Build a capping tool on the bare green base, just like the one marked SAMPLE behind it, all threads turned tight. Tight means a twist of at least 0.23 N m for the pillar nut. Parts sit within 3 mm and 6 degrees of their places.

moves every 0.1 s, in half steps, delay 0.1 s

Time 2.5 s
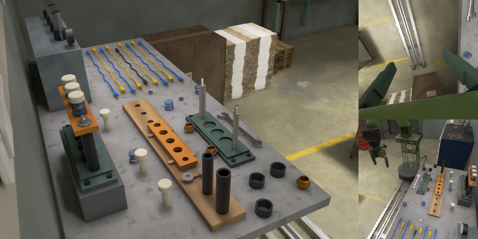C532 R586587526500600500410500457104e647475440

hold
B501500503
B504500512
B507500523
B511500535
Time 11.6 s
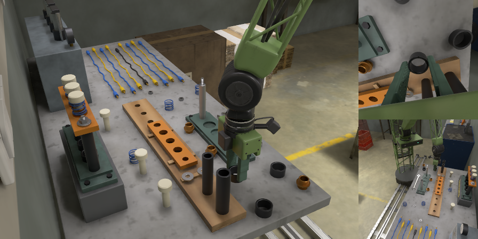C532 R530637407500600500538500407038e580473392

R499396516500522500500
R499402531500522500500
R494408548500522500500
R492422568499522499500
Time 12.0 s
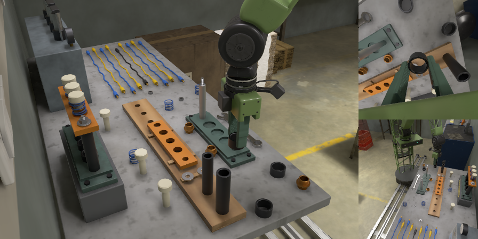C532 R529615412500600501522501402038e593460390

R491438584500522500500
R490458594500520500500
R487472600500520500500
R488488605500522500500
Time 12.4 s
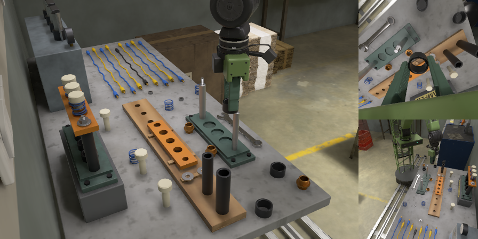C532 R527603430500600500506500400038e601457398

R490504605500522500500
R490526597501522501500
R490548585501520501500
R492572565503520500500
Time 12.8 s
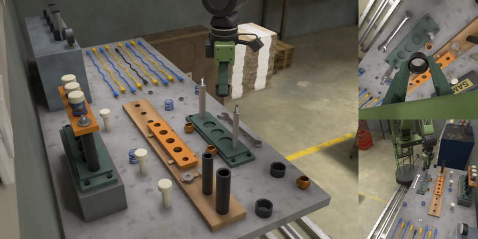C532 R525606452500600500490500401038e599462410

R495590547501522499500
R497596524500522500500
R499596510501520501500
R500582503501516501500
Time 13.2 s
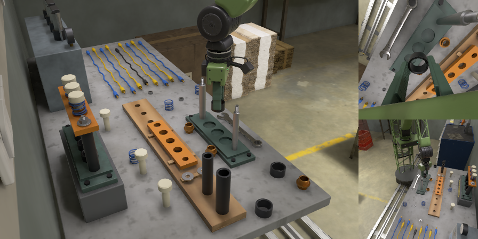C532 R523625461501600500474500403038e591474421

R500568500500512500500
R500548500500508500500
R500532500
R501514499
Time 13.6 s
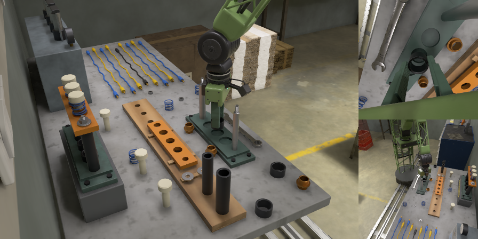C532 R523638461501600500467500406038e585483425

hold
hold
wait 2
R500502500
R499506499
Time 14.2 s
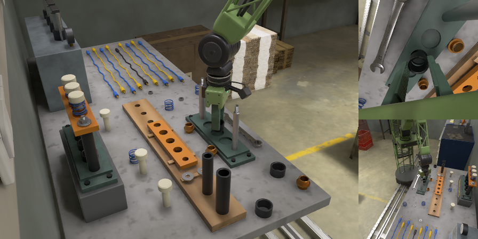C532 R524640461500600500467500406038e584484425

R499508499
R500510500
R500510500
R500512500
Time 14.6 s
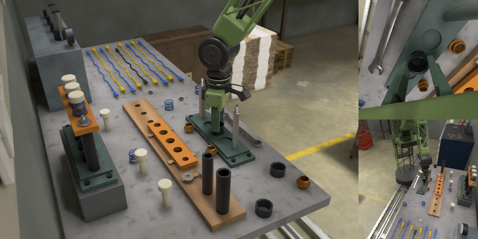C532 R523642461500600500467500406038e583485425

R500510500
R500510500
R500508500
hold
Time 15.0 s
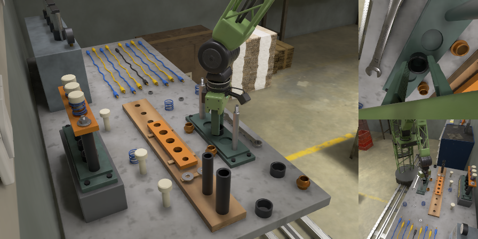C532 R523644460500600500467500406038e582487426

hold
hold
R500502500500502500510
R500500500500502500508
R500500500
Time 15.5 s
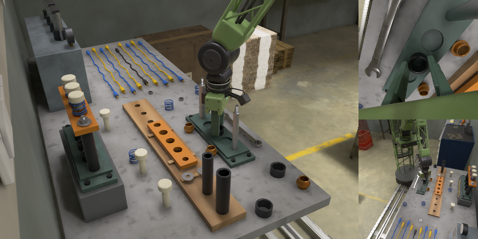C532 R523644461500600500466500406041e582487426

hold
R500494500500498500507
R500478500
R501456499500494500500
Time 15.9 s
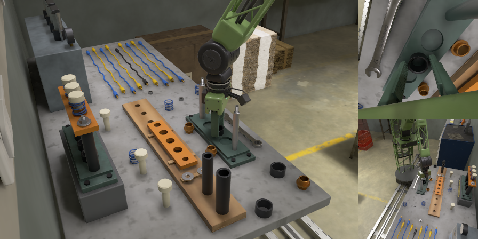C532 R523644461500600500466500406047e582487426

R500430500500486500500
R500410500500476500500
R501400499500472500500
R507400493500472500500
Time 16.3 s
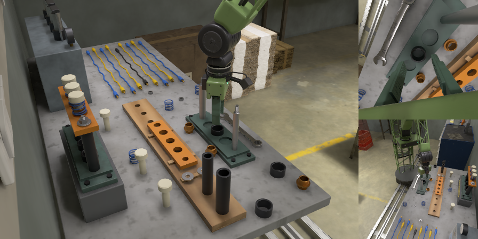C532 R523630460500600500476500403053e588478423

R513402482500472500500
R526412469500470500500
R539434452500470500500
R552462437499472499500
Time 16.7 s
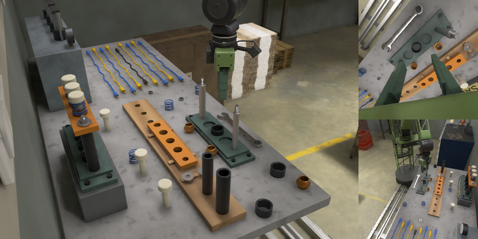C532 R526611458500600501495501400053e598465415

R559488427499472499500
R565508424499472499500
R565524424500472500500
R562536426500470500500
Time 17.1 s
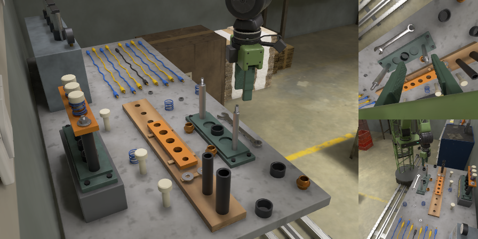C532 R539605442500600500519500402053e607455406

R558546431499470499500
R552558437499472499500
R544572446499472499500
R538582456500472500500
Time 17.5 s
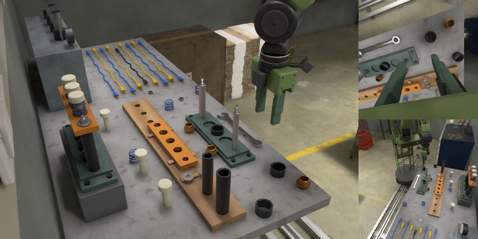C532 R552615427500600500540500409053e607453401

R527586468500472500500
R517582478500474500500
R509572490499478499500
R504558496500484500500
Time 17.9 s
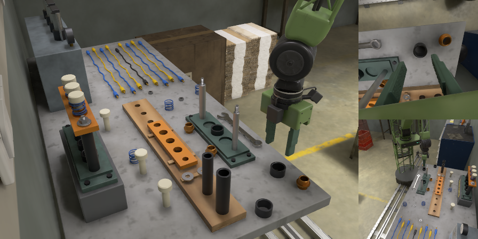C532 R558631420500600500557500418053e596462403

R501540499500492500500
R500524500
R501510501
hold
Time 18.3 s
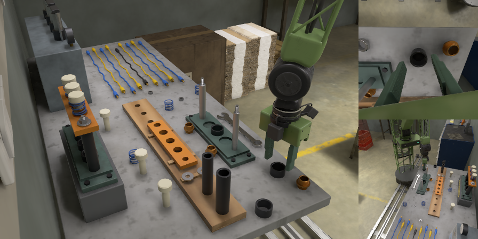C532 R558643419500600500564500424053e589469406

hold
hold
R500502500
R499506499
R499510499
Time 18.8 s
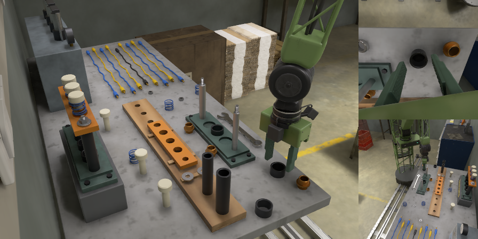C532 R559643419500600500564500423053e589469406

R500512500
R500512500
R500510500
R500510500
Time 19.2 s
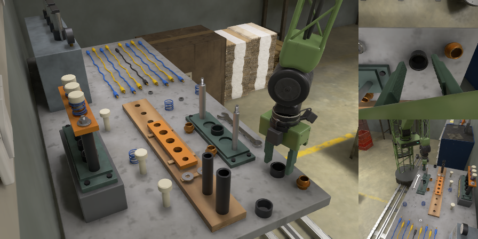C532 R558646419500600500564500423053e587471406

R500512500
R500512500500500500476
R500508500
R500504500
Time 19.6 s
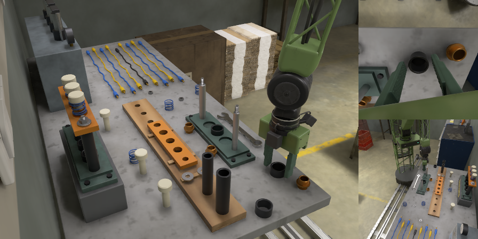C532 R558648419500600500564500423053e586473407

hold
hold
hold
hold
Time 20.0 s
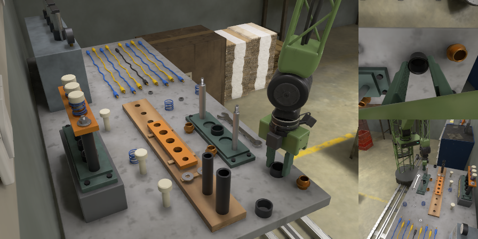C532 R558648419500600500564500423038e585473407

hold
R501480499500498500500
R500458500500496500500
R500430500500490500500
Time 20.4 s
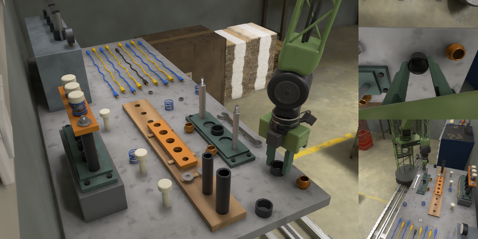C532 R558646419500600500565500424037e586472407

R500412500500484500500
R499398501500480500500
R495396506500478500500
R485400519500478500500
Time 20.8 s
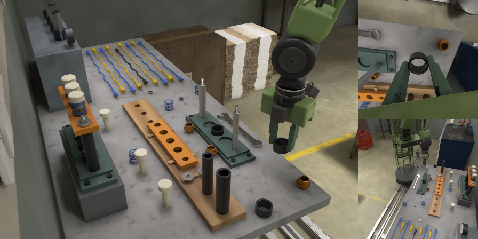C532 R558626419500600500574500433037e599459401

R477404531500478500500
R464418548500478500500
R450438563501478499500
R441462576500478500500
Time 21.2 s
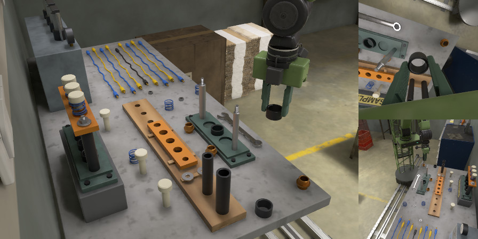C532 R553609425500600500583500444037e612449398

R437478581500480500500
R436492585500480500500
R434500586501478501500
R434508586501478501500
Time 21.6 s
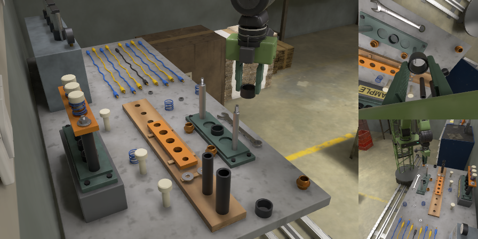C532 R538603445501600499592499460037e609454406

R437514583501478501500
R440532578501478501500
R445548572501478501500
R453570560501480501500
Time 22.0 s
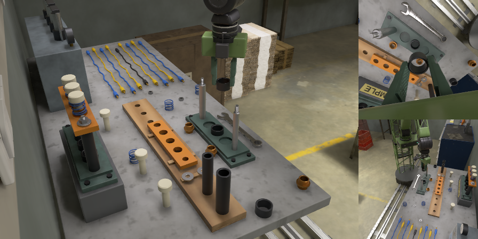C532 R527606460500600500597500474037e600465417

R464586545500480500500
R479596526500480500500
R489596515501480501500
R497584506501482501500
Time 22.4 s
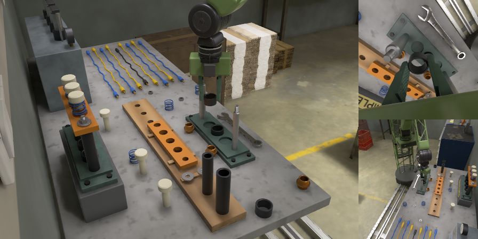C532 R518626471501600500600499491037e589480426

R499566501501486501500
R500548500500492500500
R501530499
R501516499
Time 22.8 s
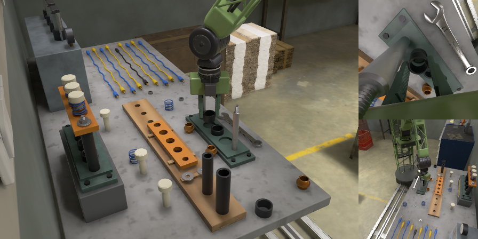C532 R518639471500600500600500500037e583489430

hold
hold
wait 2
R500502500
R499504501
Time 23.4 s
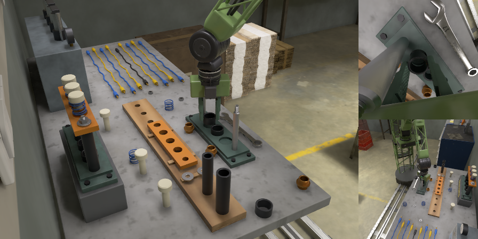C532 R518640471500600500600500500037e582490431

R499508501
R500510500
R501512499
R500510500
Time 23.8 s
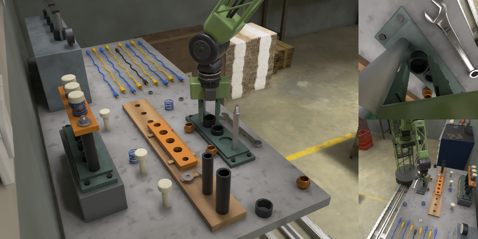C532 R518642471500600500600500500037e581491431

R500510500
R500510500
R500508500
hold
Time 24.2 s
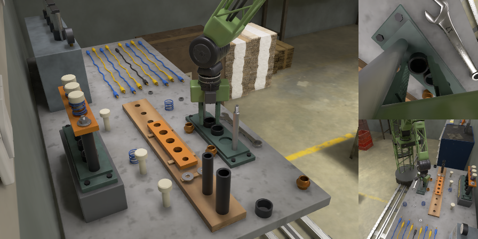C532 R518644471500600500600500500037e581492432

hold
hold
R500500500500500500510
R500500500500500500508
hold
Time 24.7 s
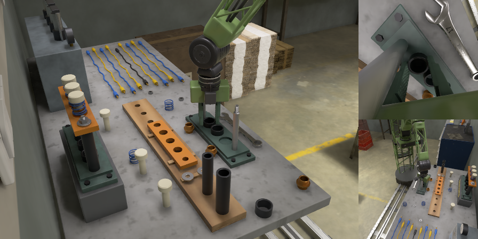C532 R518645471500600500600500500038e580493432

hold
R500492500500500500508
R500474500
R500448500500508500500
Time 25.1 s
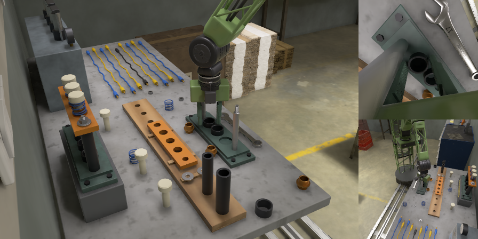C532 R518644471500600500600500500048e581492432

R500420500500520500500
R503400497500530500500
R504394490500534500500
R506398476500536500500
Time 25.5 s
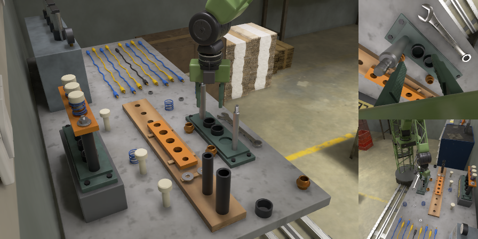C532 R518626471500600500599500484053e587483428

R511406458500536500500
R517420437500536500500
R523444418500536500500
R528470404499536499500
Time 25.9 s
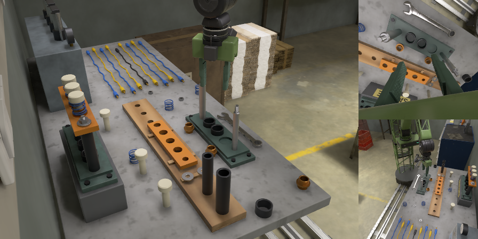C532 R521608462500600501592501461053e596469418

R529488397499536499500
R528502395500536500500
R528508395500534500500
R531510395499534499500
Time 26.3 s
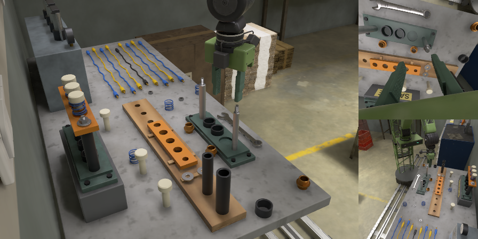C532 R528605438500600501576501435053e600459405

R531510395499536499500
R531510395499536499500
R528512395499536501500
R528518398499536501500
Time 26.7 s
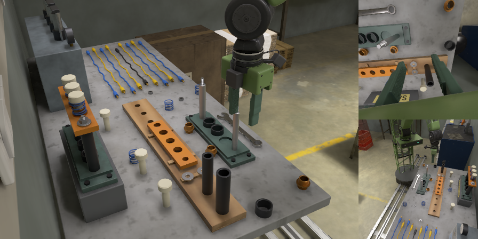C532 R534607415500600501556500417053e602454393

R528530401499534499500
R524548408499534499500
R521568421500536500500
R517582440500536500500
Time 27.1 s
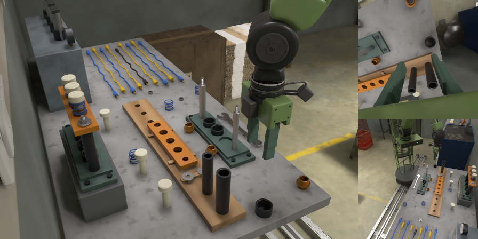C532 R540615395500600501532501405053e600453382

R512592460499534499500
R506590476497532500500
R502580489499526501500
R503562497500518500500
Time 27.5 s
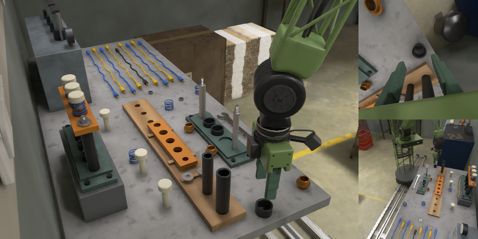C532 R542633387500600500510500400053e587463378

R501542499500510500500
R500526500
hold
hold
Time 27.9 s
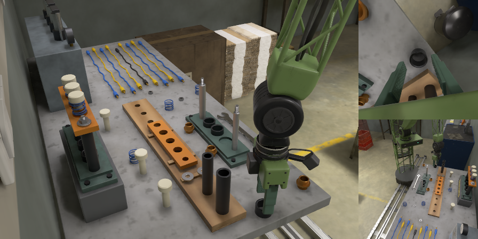C532 R543643387500600500501500400053e580470379

hold
hold
R500502500
R500506500
R499510499
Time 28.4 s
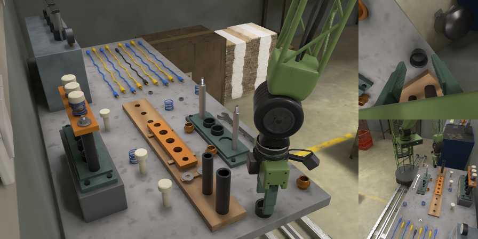C532 R543643387500600500501500400053e580470380

R499512499
R500512500500502500500
R500512500
R500512500
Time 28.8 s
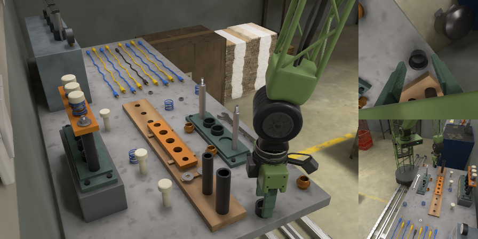C532 R543645386500600500500500400053e578472380

R500512500
R500510500500500500476
R500506500
R500504500
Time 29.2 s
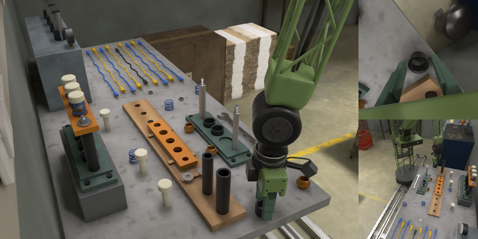C532 R543648386500600500500500400048e576474380

hold
hold
hold
hold
R500482500500502500500
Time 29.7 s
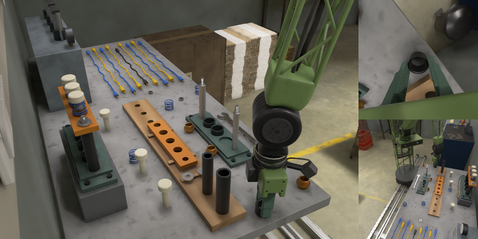C532 R543648386500600500500500400038e576474380

R499460504500506500500
R497434519500516500500
R493420537500528500500
R488414557500534500500
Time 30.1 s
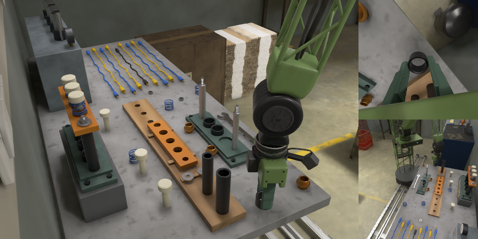C532 R542640388500600500494500400038e582469380

R486420569500536500500
R481428577500536500500
R482432581500536500500
R482434584500536500500
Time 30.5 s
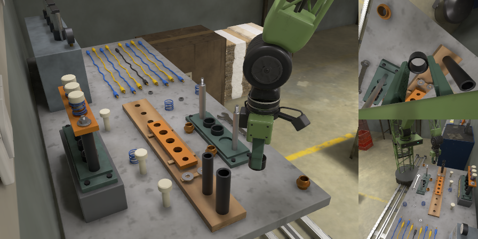C532 R539623402500600500468500405038e594459387

R481436586500536500500
R480438587500536500500
R480438587500536500500
R480440587500536500500
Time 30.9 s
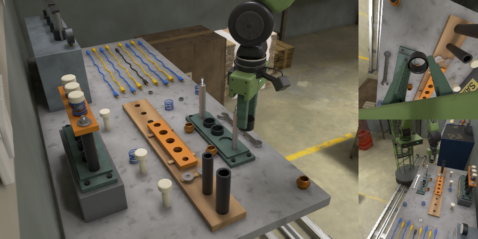C532 R535609421500600500444500417038e602455395

R481448589501534499500
R481472586501532499500
R484500577501528501500
R486536560501528501500
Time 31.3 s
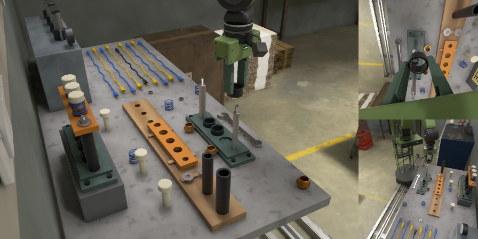C532 R531598439500600500425500434038e605455403

R491566543500530500500
R491592524500532500500
R498602511501534501500
R500604503501534501500
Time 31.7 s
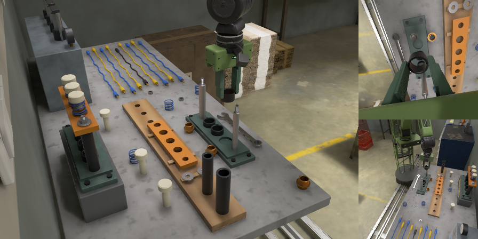C532 R528611450500600499412500453038e598464412

R500600500500532500500
R501586499500528500500
R501568499500524500500
R500548500500514500500
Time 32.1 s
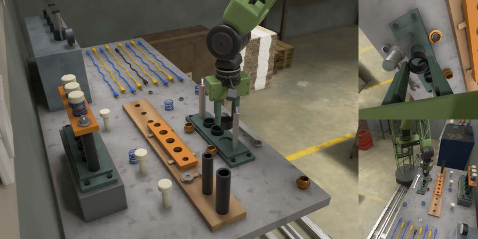C532 R528633450500600500403500475038e588476418

R500534500500506500500
R501514499
hold
hold
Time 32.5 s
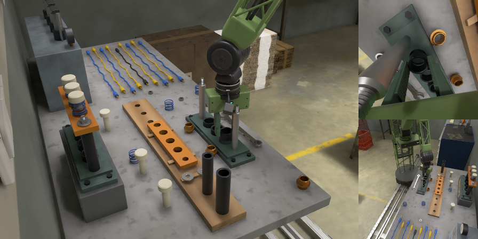C532 R528640450500600500402500482038e584480420

hold
R500502500
R500504500
R500506500
R501508499
R501512499
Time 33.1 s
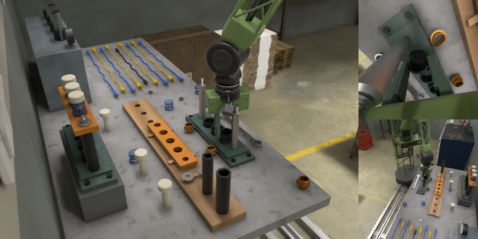C532 R528641450500600500402500482038e584481420

R500512500
R500510500
R500510500
R500508500
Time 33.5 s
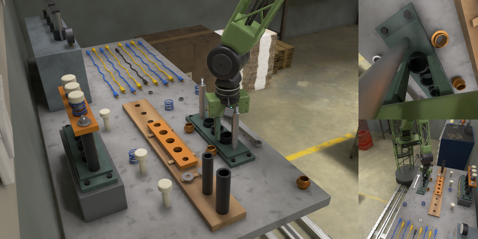C532 R528644450500600500402500482038e583482420

hold
hold
hold
R500500500500500500510
R500500500500500500508
